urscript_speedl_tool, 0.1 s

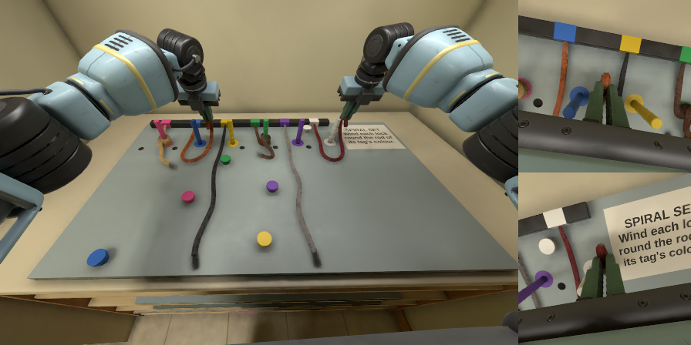R 289 290 527, 0 97 23, 100 0 1, 6. L -168 292 521, 1 94 35, 100 1 -4, 6. Base. Head -3 47. Camera 1195, 0 73 68, 100 0 0

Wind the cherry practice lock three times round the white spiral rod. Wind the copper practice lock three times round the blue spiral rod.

speedl(in_tool([0.027, -0.159, 0.009, -0.02, 0.02, 0.00]), a=5) # right
rq_move(255) # right
speedl(in_tool([0.030, -0.162, 0.016, 0.00, 0.00, 0.00]), a=5) # left
rq_move(255) # left
set_base([0.000, 0.000, 0.00])
set_head([0.00, 0.00])
